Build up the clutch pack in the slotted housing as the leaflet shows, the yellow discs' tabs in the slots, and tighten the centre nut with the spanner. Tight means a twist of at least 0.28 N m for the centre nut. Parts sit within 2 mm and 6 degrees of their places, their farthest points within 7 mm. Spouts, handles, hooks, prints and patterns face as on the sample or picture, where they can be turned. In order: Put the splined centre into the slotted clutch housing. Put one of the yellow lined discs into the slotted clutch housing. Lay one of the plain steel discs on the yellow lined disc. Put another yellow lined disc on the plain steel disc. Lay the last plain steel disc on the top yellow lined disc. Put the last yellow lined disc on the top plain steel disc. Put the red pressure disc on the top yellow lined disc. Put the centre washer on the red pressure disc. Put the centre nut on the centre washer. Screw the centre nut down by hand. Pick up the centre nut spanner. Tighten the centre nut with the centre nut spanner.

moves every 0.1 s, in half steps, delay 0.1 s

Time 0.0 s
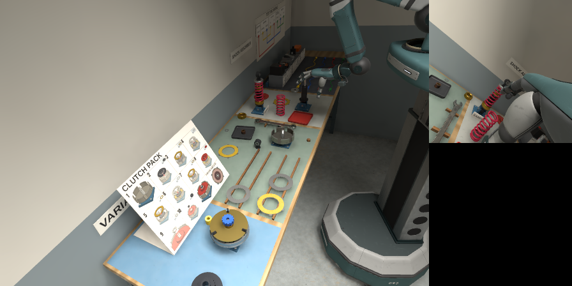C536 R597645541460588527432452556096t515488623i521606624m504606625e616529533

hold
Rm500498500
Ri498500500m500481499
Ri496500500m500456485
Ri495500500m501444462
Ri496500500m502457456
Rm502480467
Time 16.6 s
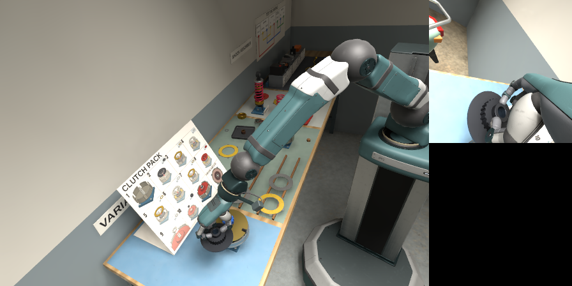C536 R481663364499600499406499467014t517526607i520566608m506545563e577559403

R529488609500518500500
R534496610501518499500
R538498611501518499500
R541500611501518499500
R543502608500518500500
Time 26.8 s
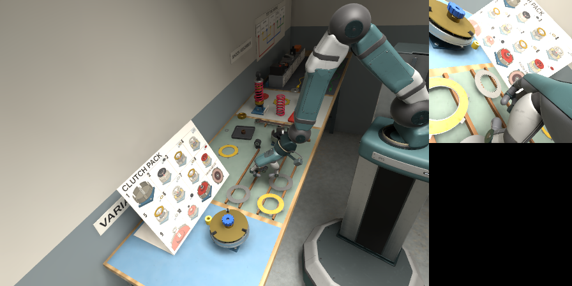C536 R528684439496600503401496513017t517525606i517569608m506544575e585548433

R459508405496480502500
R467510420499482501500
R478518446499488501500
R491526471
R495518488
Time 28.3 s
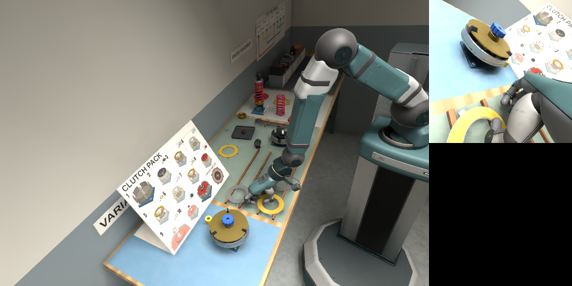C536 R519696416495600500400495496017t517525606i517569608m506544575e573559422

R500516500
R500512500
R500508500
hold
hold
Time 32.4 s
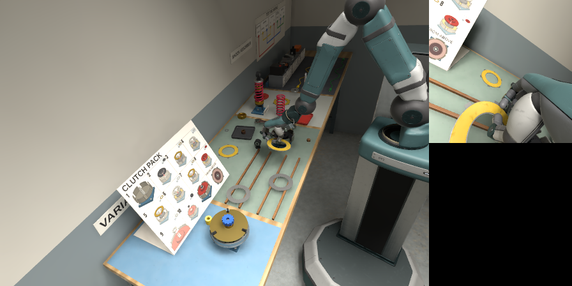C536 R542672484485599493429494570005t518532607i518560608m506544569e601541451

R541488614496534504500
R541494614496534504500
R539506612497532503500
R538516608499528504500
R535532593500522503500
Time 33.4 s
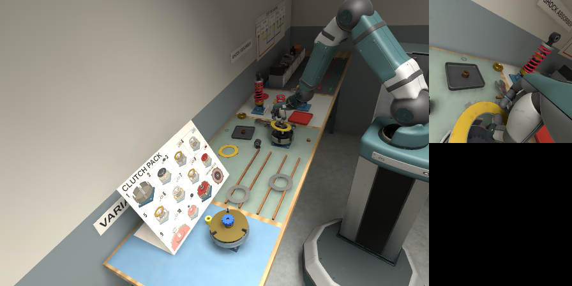C536 R557680528477597497466495594005t518532607i518560608m506544569e605551473

hold
R500500500
R500502500
R499510501497496495500t499502498
R499518501494492489500
R499526501494494489500
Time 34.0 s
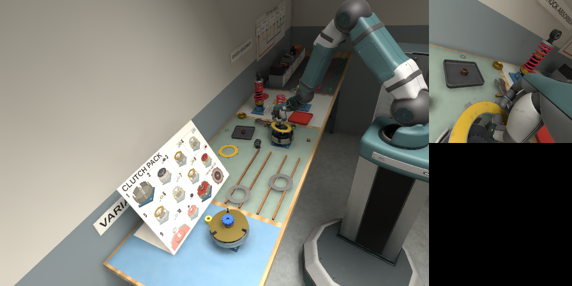C536 R557682529479598496465496594005t518532607i518560608m506544569e604553474

R500528500495496493500m500500499
R500522500
R501514499
R500506500i501495498
Rt500502499i501496498
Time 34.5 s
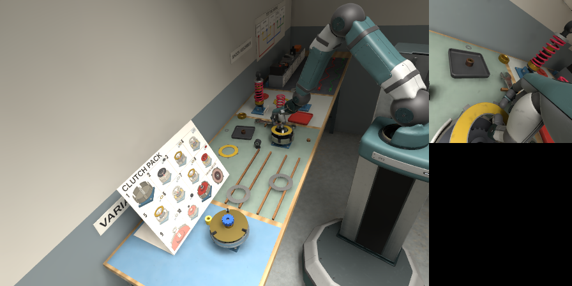C536 R557687529484598492462501592005t517532607i518561608m506544569e602556477

Rt500501499i500499499
Rt500499500i500501500
Rt500497500i500503500
Rt499494500i499505500
Rt500494501i499506500m500500503
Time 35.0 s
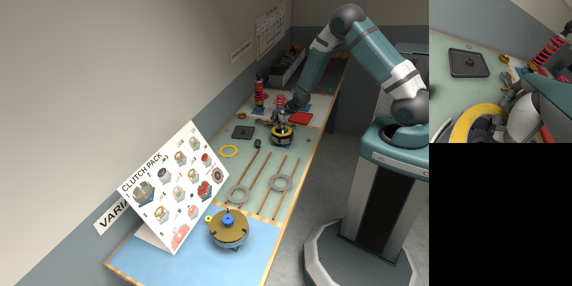C536 R557688529484598492462501592007t517531607i518562608m506544568e602557477

Rt500498500m500500504
Ri500502499m500500505
Ri500500499
hold
hold
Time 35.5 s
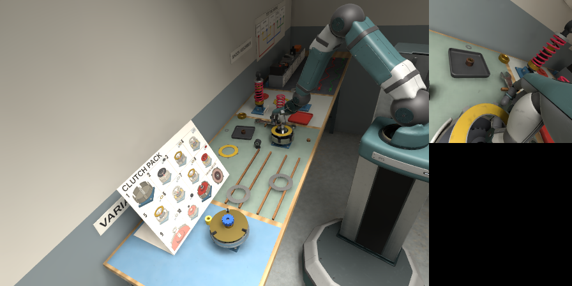C536 R557688529484598492462501592014t517527607i517567608m506543574e602557477

R500498500493498493500
R500496500485496487500
R500494503481494483500
R500494503479496481500
R502494504476502484500
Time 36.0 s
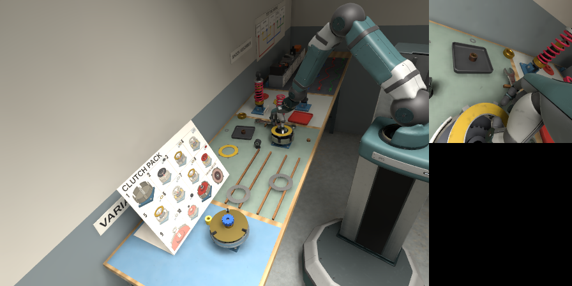C536 R558687529493598484460512591014t517527607i517567607m506543574e602556476

R503496503478510489500
R507498504483518495500
R510500504487524502500
R516498503489522501500
R521498500490518499500
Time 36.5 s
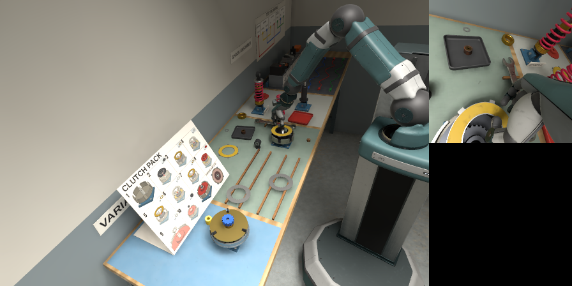C536 R559686529496594466474531591014t517527607i517567607m506543574e602557478

R517498493
R508500488
R502500486500498500500
R502500486
R505500486
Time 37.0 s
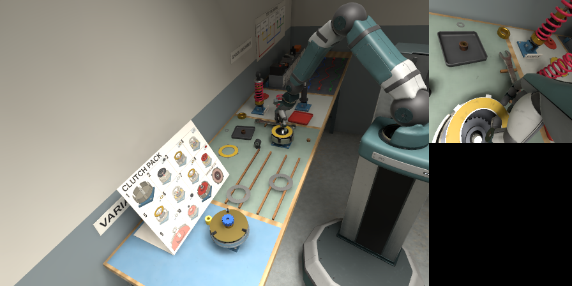C536 R562686527494593463479535591014t517527607i517567607m506543574e604556477

R506500487
R509500490
R512500492i500499500
R516502491499502499500
R516502490i500497500
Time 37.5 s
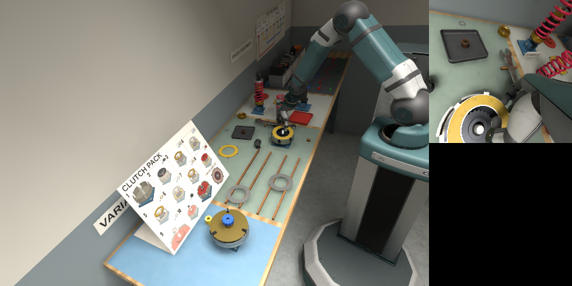C536 R564686524494593464478534591015t517527607i517569608m506543574e604554476

hold
R505502494500500500500i501494500
R504498501504496501500
R506492508511492502500i501493499
R506488505516484503500
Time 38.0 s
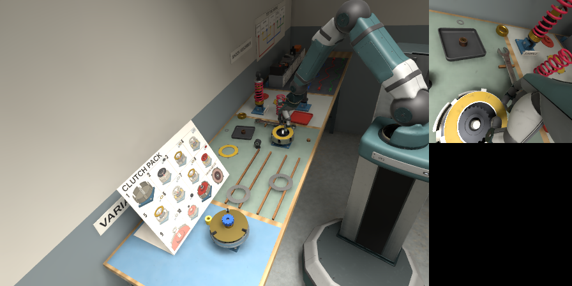C536 R566686524494593464479534592015t517527607i517569609m506543574e605554476

R504488504518478500500i500499499
R503490503520474499500i500502500
R503488503523474499500
R503488500523474499500
R503488500521474497500
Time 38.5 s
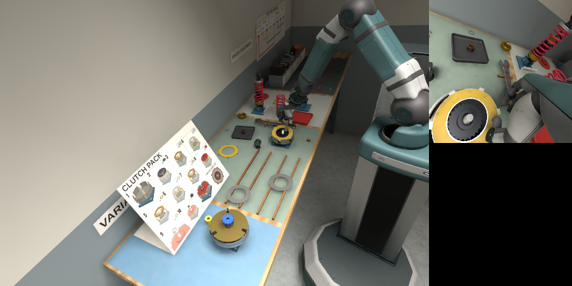C536 R567682526499598482458516589013t517527607i518566608m506543574e607551474

R503490500518478497500
R503492500515482498500
R503496500510490498500
hold
hold
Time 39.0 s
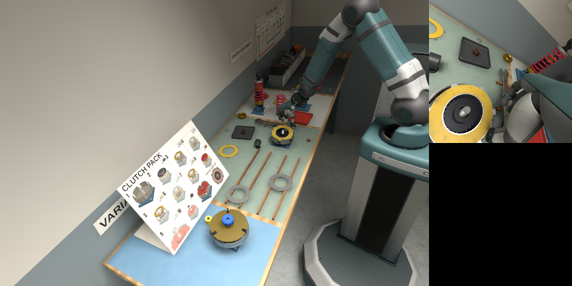C536 R568680527503600496445506583013t517527607i518566608m506543574e608549472

hold
R494494500493506502500
R489488501487512502500
R489488501482518503500
R490490502479524503500
R492494503477528501500
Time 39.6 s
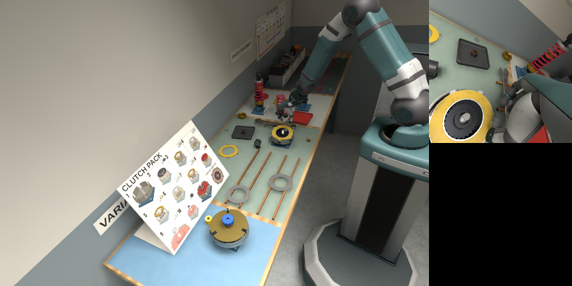C536 R567679526501599487452512587013t517527607i518566608m506543574e608548471

R492498503477528501500
R493500502477528501500
R492504501479528500500
R492516501482524500500
R490526499487518499500
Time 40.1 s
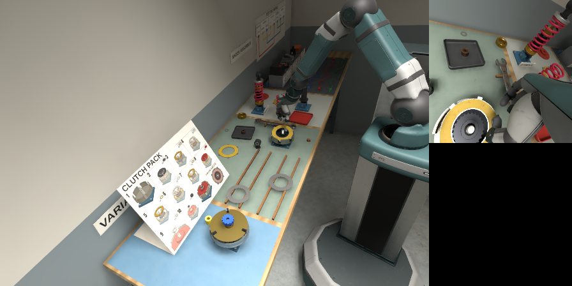C536 R564678526494595468475530592013t517527607i518566608m506543574e607550473

R493530496
R498526493
R504518490500500500500
R504506490
R507500493
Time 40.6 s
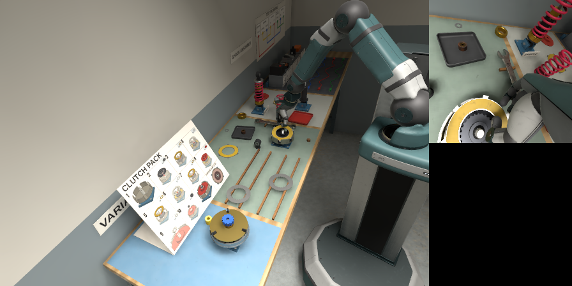C536 R563685525492592463482535592013t517527607i518566608m506543574e604554476

R511500494
R514500493500502500500
R512500492
hold
hold
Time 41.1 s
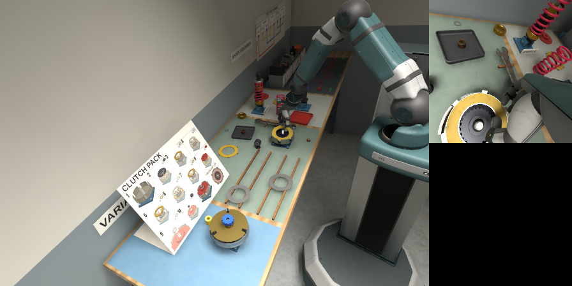C536 R565684523491593463483535592014t517527607i517568608m506543574e606553475

R503498503503494500500
R506494508508488499500i499497500
R506490508516480500500i499497499
R505490507518476500500
R502490504521472500500i500499499
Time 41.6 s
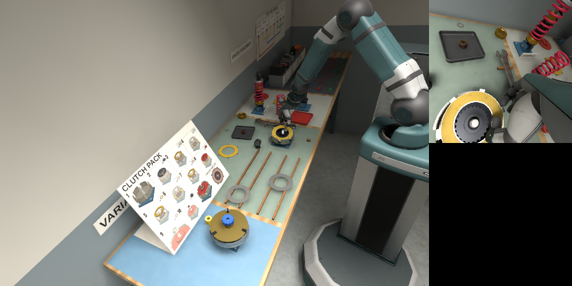C536 R566684524493594466478531592013t517527607i517567608m506543574e607552475

R503490503523472499500i500501500
R504492501523472499500
R504492501521474497500
R504492501520478496500
R503494503517482496500
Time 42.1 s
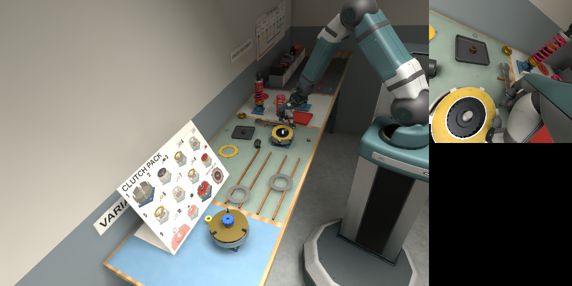C536 R568682526501599485455514588013t517527607i517566607m506543574e608550472

R503498500510488498500
hold
hold
R494492500493506502500
R489486501487512502500
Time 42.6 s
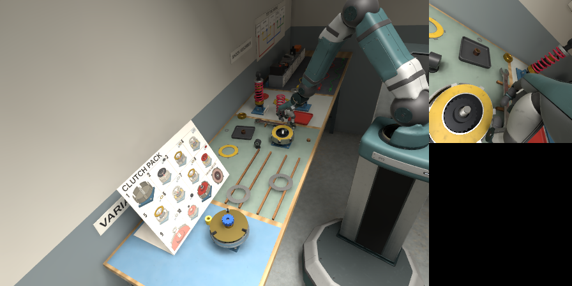C536 R568681526504600495445506583013t517527607i517567607m506543574e608549472

R486486501483518504500
R487490502480524504500
R490494502479528503500
R490496502477528501500
R490500502477528501500
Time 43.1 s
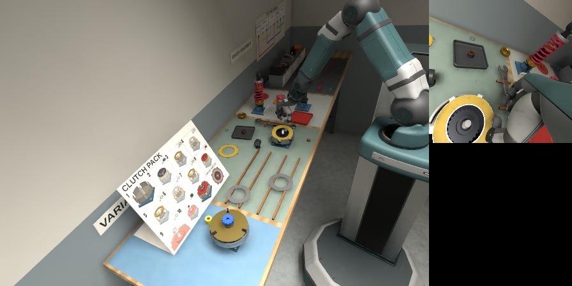C536 R565678526499598479460518590013t517527607i517567607m506543574e608548471

R489504501479526500500
R489516501482522500500
R487526499487518499500
R493532496493510499500
R498528493
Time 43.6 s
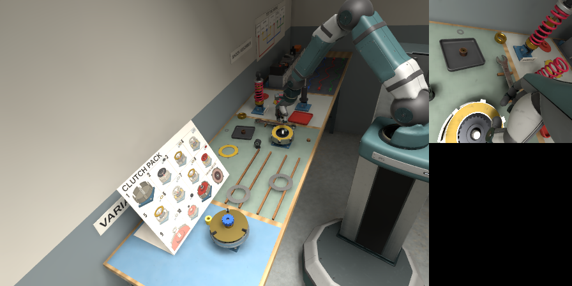C536 R562680526493593465479533592013t517527607i517567607m506543574e605552474

R504518490
R504506490
R507500493
R510498495
R512500495500502500500
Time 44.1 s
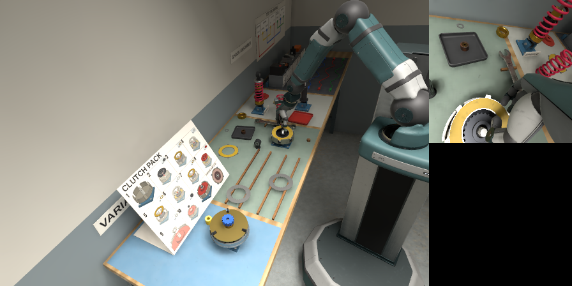C536 R562684524492593463482535592013t517527607i517567608m506543574e604554475

R512500492
hold
R504500498
R504498504503494500500i500497500
R505494510508488499500i500496500
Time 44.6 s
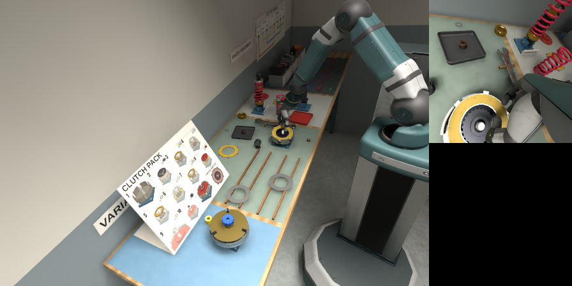C536 R564684523491593463482535592014t517527607i517569608m506543574e605553475

R505492510516480500500
R505490507520476502500i500499500
R503490503521474500500i500501500
R503490503523472499500
R503492503521472497500
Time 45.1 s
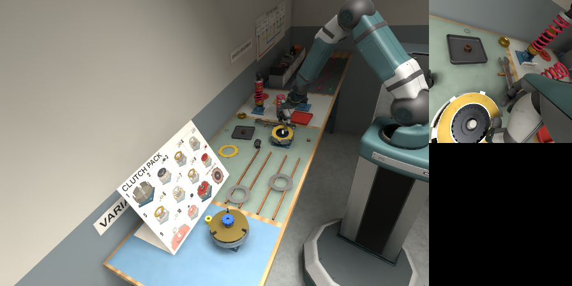C536 R566682525497597475466522591013t517527607i517566608m506543574e607551474

R504492501521474497500
R503492503521476497500
R501494501518480497500
hold
hold
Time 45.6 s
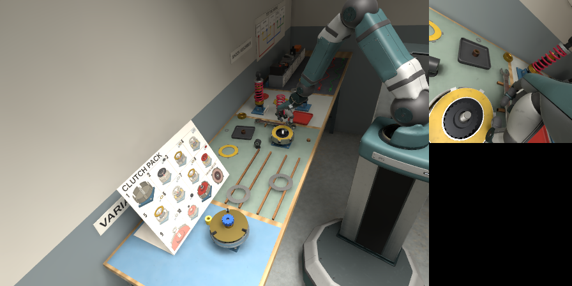C536 R567680527503600494446507584013t517527607i517567608m506543574e608549472

R500500500500500500500
hold
R503500500
R511496491497506503500
R519494482495516506500
R523494477491524510500
R523498477487530512500
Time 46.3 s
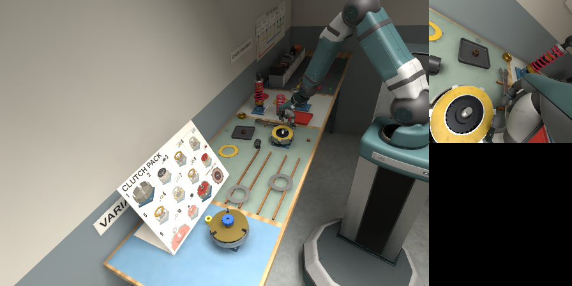C536 R569680525501600493449506586013t517527607i517567608m506543574e609548471

R523504477487532512500
R524508479487532512500
R526514477488532513500
R527522476489528512500
R519532482493516505500
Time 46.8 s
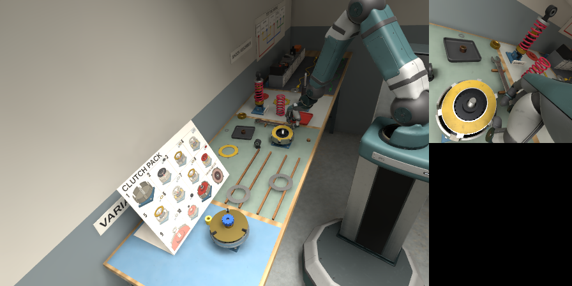C536 R574681518485598483474512596013t517527607i517567608m506543574e611546470

R508534491
R501524493500500500500
R499508492
R501500487
R502500486500498500500
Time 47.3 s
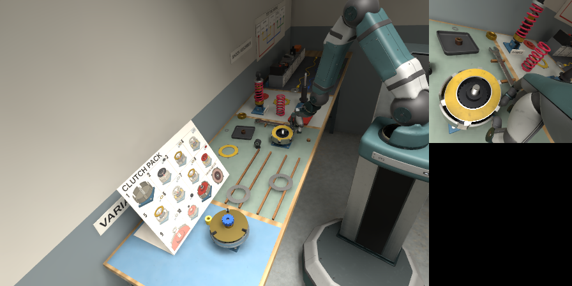C536 R576687515481597482480514597013t517527607i517567608m506543574e610549473

R503500487
R503500487
hold
R500498497
R501488501
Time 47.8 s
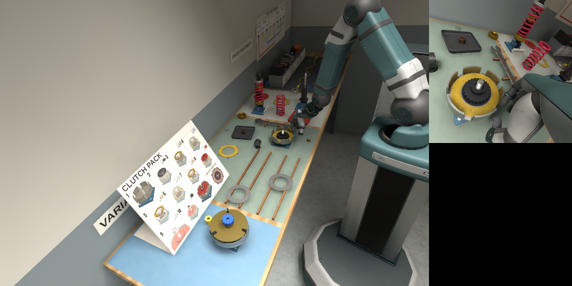C536 R577687512482597482480514597013t517527607i517567608m506543574e610549472

R504474504
R506466502500502500500
R503468500
R500480500
hold
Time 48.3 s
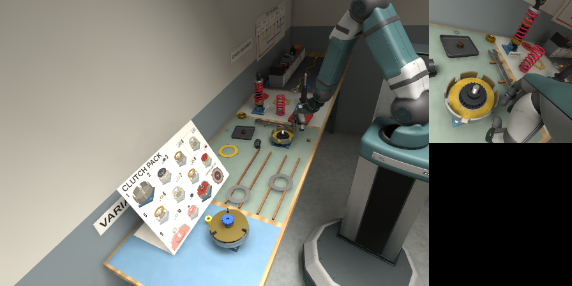C536 R578681512481597482480514597013t517527607i517567608m506543574e613544468

hold
hold
R488490492500496500500t500498500i500502500
R476482482500490500500
R461476471501484499500
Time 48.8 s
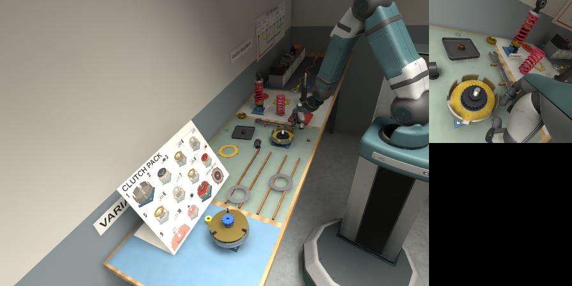C536 R577679512482597482480515597013t517527607i517567608m506543574e613543466

R451476459503478500500
R440484450506472500500
R435496440507466498500
R437504436508464497500
R439508433510464498500
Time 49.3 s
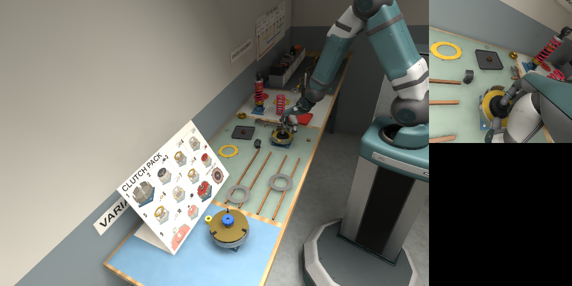C536 R563675500488598483456511589016t517525607i517569608m506543574e610541459

R442510433508464499500
R446512431508464499500
R449512431511464499500
R453512429510464501500
R455512428510466501500
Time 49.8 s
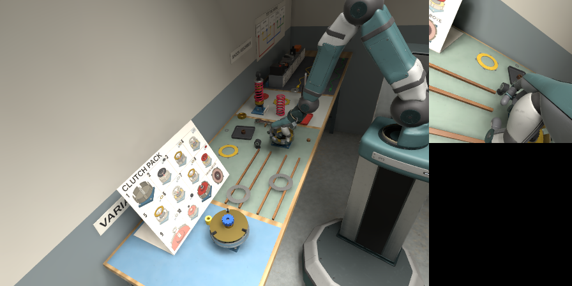C536 R550678483495599489430504571016t517525607i517569608m506543574e601542454

R457514425510464501500
R458514420510464501500
R461514417510464501500
R465514413509464502500
R466514411509466502500
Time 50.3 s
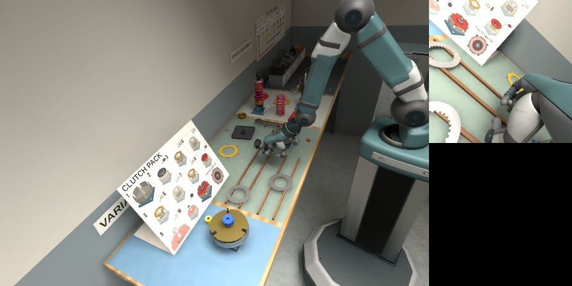C536 R540682464497600498411498545016t517525607i517569608m506543574e593545447

R471516415506470502500
R477518423504474501500
R487522448501484501500
R493526472
R496520489499498501500
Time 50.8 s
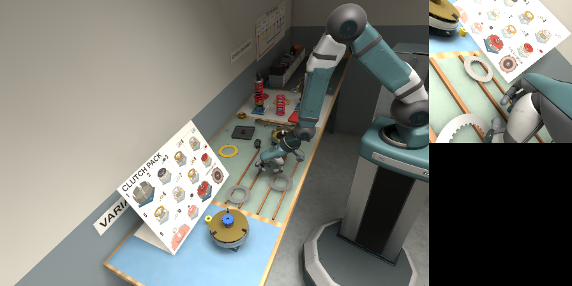C536 R534687447495600501403495524016t517525607i517569608m506543574e585549439

hold
hold
hold
R503510500
R504522498
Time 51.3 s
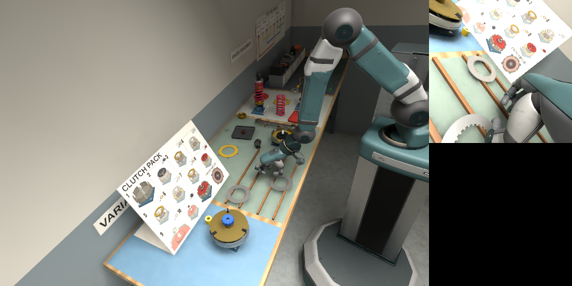C536 R534689446495600501403495523016t517525607i517569608m506543574e582551439

R505534497501498499500
R505540497
R504536498
R501528499
R500518500
